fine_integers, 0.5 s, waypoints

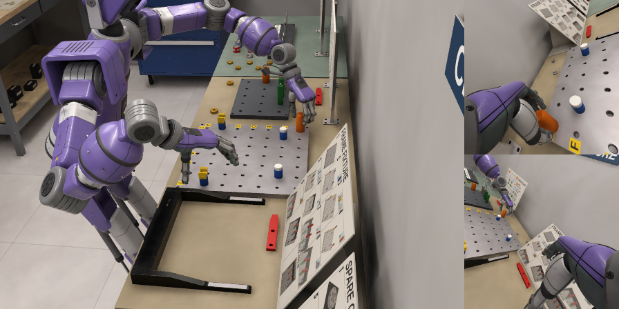R 388 -383 243, 14 10 -98, 81 56 17, 96, tips 15 -12 123, 21 106 124, 4 106 125, -13 107 122. L 582 202 52, 0 0 -100, -71 71 0, 44, tips 15 -18 124, 24 -76 126, 6 -76 125, -10 -40 64. Base. Camera 626 -1335 924, -15 82 -55, 99 15 -6
38784,-38318,24332,14142,27043,2355,9600,1501,-1214,12303,2109,10576,12420,396,10642,12529,-1254,10683,12158,58205,20237,5179,12001,-29030,-10,4352,1451,-1758,12446,2400,-7594,12567,573,-7626,12545,-993,-4028,6416,0,0,0

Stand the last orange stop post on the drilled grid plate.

38781,-38320,24330,14143,27044,2356,9600,1492,-1200,12307,2113,10562,12425,393,10631,12533,-1256,10665,12164,58093,20225,7034,11999,-29032,-8,4376,1461,-1734,12448,2398,-7647,12563,673,-7627,12545,-994,-4014,6617,-15,13,0
